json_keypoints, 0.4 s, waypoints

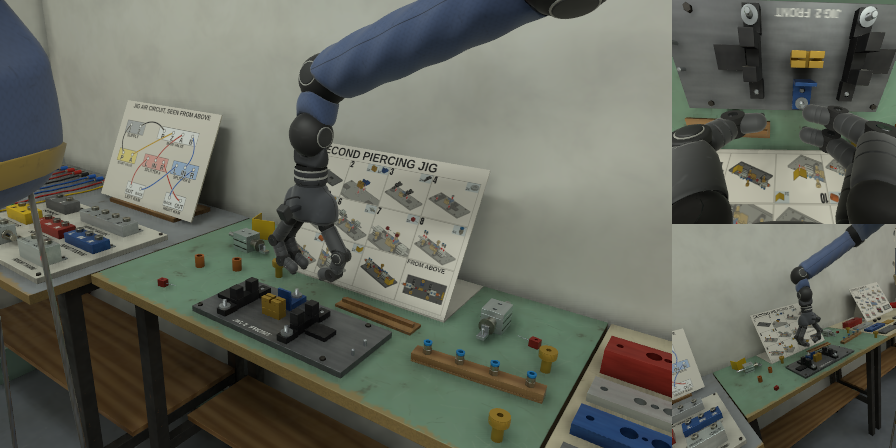R 589 -308 79, 1 0 -100, 38 92 0, 41, tips 0 -32 159, 15 31 160, -15 31 160. Base. Camera -317 -604 521, 91 25 -34, 27 -96 2
{"arm": {"points": [588.7, -307.4, 198.8, 577.8, -335.5, 78.8, 601.1, -279.5, 78.9], "thumb": [0.0, -32.4, 158.9], "index": [15.2, 30.8, 160.2], "middle": [-15.2, 30.7, 160.4]}, "base": [0.0, 0.0, 0.000]}

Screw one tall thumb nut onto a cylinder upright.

{"arm": {"points": [571.3, -407.3, 200.3, 573.6, -437.4, 80.3, 568.5, -377.0, 80.4], "index": [15.2, 30.9, 160.1], "middle": [-15.2, 30.8, 160.3]}, "base": [0.0, 0.1, 0.001]}
